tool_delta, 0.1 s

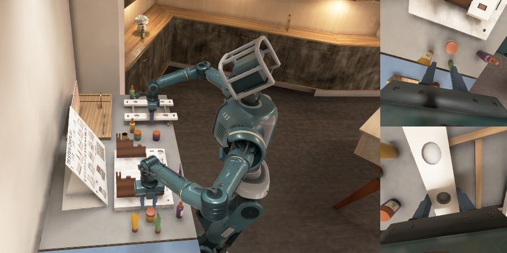R -113 1167 1717, 0 100 0, -17 0 99, 58. L -58 1076 956, 0 100 -1, 97 0 24, 36. Base. Camera 1188, 6 58 82, 99 -10 0

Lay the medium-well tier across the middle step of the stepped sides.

R502490488500500504490 L500500500500500500500 B500500500
